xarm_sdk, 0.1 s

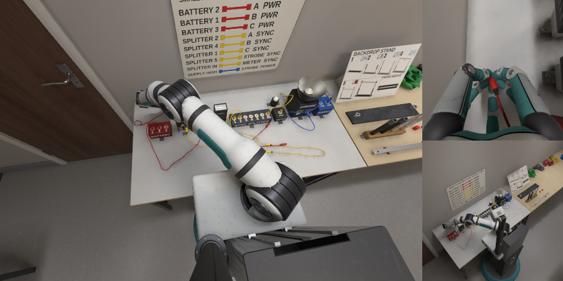R 676 253 814, 32 -59 -74, -35 65 -67, 8, tips 0 -15 144, 11 -3 143, 6 8 142, -6 8 142, -11 -4 143. Base. Camera 5 179 1659, 44 -8 -90, -17 -99 0
arm.set_servo_cartesian([675.9, 253.2, 813.8, -137.7, 0.2, -152.0])
arm.set_gripper_position(41)
arm.move_thumb(0.0, -15.0, 144.0)
arm.move_index(11.0, -3.1, 142.9)
arm.move_middle(6.3, 8.3, 142.2)
arm.move_ring(-6.0, 8.1, 142.5)
arm.move_little(-11.0, -3.5, 142.5)
base.move(0.0, 0.0, 0.0)

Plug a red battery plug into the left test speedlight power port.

arm.set_servo_cartesian([675.7, 253.3, 802.5, -137.7, 0.2, -152.0])
arm.set_gripper_position(88)
arm.move_thumb(0.0, 9.9, 125.1)
arm.move_index(-21.9, 4.9, 114.0)
arm.move_middle(-9.6, -15.5, 118.3)
arm.move_ring(11.9, -16.9, 116.5)
arm.move_little(20.9, 4.6, 113.5)
base.move(0.0, -0.2, 0.0)
